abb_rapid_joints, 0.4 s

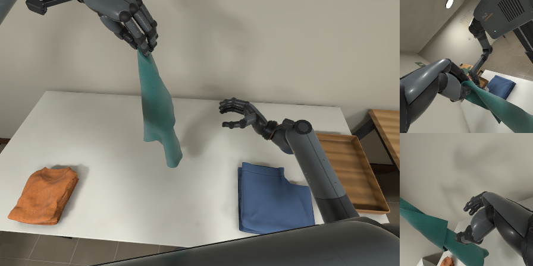R joints -12 23 1 111 103 -45 11, 508 -156 1174, 10 99 -3, 99 -10 1, 60, tips 16 8 123, 27 84 124, 6 85 124, -16 85 121. L joints 71 48 -39 81 136 -94 -73, 539 53 1410, -10 -38 -92, 58 73 -37, 0, tips 16 -43 121, 24 -56 124, 6 -56 124, -13 -51 121. Torso joints 927. Base. Head -9 56. Camera 120 -11 1669, 55 -9 -83, -16 -99 0
T_ROB_R: MoveAbsJ [-12.2,22.9,1.3,110.7,103.3,-44.6,11.1], vmax, fine, tool0;
T_ROB_R: g_MoveTo 59.6;
T_ROB_R: Set_thumb [16.4,8.4,123.5];
T_ROB_R: Set_index [27.0,84.4,124.3];
T_ROB_R: Set_middle [5.6,84.6,124.3];
T_ROB_R: Set_ring [-16.0,85.0,120.8];
T_ROB_L: MoveAbsJ [70.7,48.3,-38.7,80.9,135.7,-93.8,-73.0], vmax, fine, tool0;
T_ROB_L: g_MoveTo 0.0;
T_ROB_L: Set_thumb [15.5,-43.3,121.3];
T_ROB_L: Set_index [24.3,-55.6,123.6];
T_ROB_L: Set_middle [5.6,-56.0,123.8];
T_ROB_L: Set_ring [-13.0,-51.4,120.9];
Set_torso [926.7];
Set_base [0.0,0.0,0.0];
Set_head [-9.0,56.1];

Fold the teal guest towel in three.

T_ROB_R: MoveAbsJ [-6.9,24.9,0.7,106.6,105.1,-50.0,11.2], vmax, fine, tool0;
T_ROB_R: g_MoveTo 60.0;
T_ROB_R: Set_thumb [16.5,8.1,123.5];
T_ROB_R: Set_index [26.5,84.7,124.3];
T_ROB_R: Set_middle [5.6,84.8,124.3];
T_ROB_R: Set_ring [-15.6,85.2,120.8];
T_ROB_L: MoveAbsJ [71.8,47.1,-39.0,81.3,135.0,-97.0,-75.1], vmax, fine, tool0;
T_ROB_L: Set_thumb [21.3,-69.5,107.2];
T_ROB_L: Set_index [23.4,-38.9,115.9];
T_ROB_L: Set_middle [5.6,-46.8,119.7];
T_ROB_L: Set_ring [-13.0,-51.3,120.9];
Set_head [-9.0,56.0];
